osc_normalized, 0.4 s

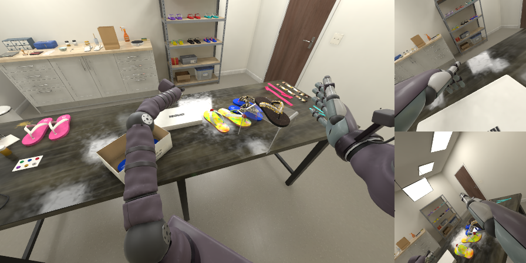R 448 -17 451, 37 90 -24, 93 -35 13, 32, tips 61 118 83, 27 160 110, 4 171 116, -18 161 111, -41 133 101. L 771 600 67, 15 -10 -98, -70 -71 -3, 0, tips 61 -118 83, 33 -92 139, 7 -102 143, -12 -99 136, -28 -108 120. Camera 45 40 674, 64 34 -69, 47 -88 0

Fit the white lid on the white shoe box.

[0.165, 0.204, -0.054, -0.185, -0.024, 0.240, 0.44, 0.000, 0.000, 0.000, 0.000, 0.000, 0.000, 0.000, 0.000, 0.000, 0.000, 0.000, 0.000, 0.000, 0.000, 0.000, 0.000, 0.000, 0.000, 0.000, 0.000, 0.000, 1.00, 0.000, 0.000, 0.000, 0.000, 0.000, 0.000, 0.000, 0.000, 0.000, 0.000, 0.000, 0.000, 0.000, 0.000, 0.000]
